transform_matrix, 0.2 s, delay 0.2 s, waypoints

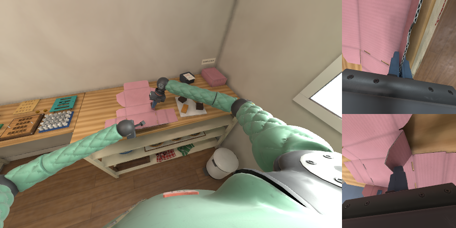R 779 -49 74, 1 42 -91, -2 -91 -42, 0. L 624 121 29, 50 -1 -87, -87 1 -50, 3. Base. Head -15 49. Camera 140 -19 711, 63 -17 -76, -26 -97 0
right matrix: 1.000 -0.019 0.014 0.779 -0.023 -0.906 0.422 -0.049 0.005 -0.423 -0.906 0.074; gripper: 0.000
left matrix: -0.015 -0.866 0.500 0.624 -1.000 0.014 -0.007 0.121 -0.001 -0.500 -0.866 0.029; gripper: 0.003
base: 0.000 0.000 0.000
head: -0.260 0.855

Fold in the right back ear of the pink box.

right matrix: 1.000 -0.018 0.009 0.737 -0.021 -0.905 0.425 -0.072 0.001 -0.425 -0.905 0.091
left matrix: -0.017 -0.867 0.498 0.625 -1.000 0.017 -0.004 0.122 -0.005 -0.498 -0.867 0.028; gripper: 0.000
base: 0.000 0.000 0.001
head: -0.258 0.855
